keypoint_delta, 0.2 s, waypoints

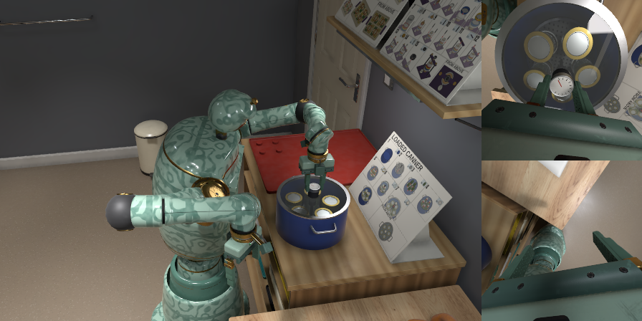R -4 905 853, 0 100 0, -57 0 -82, 110. L 245 920 1244, 0 100 -1, 99 0 15, 40. Base. Camera 1100, -1 54 84, 100 1 0

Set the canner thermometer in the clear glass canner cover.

R501500500 L503502499463501495540501506 B500500500
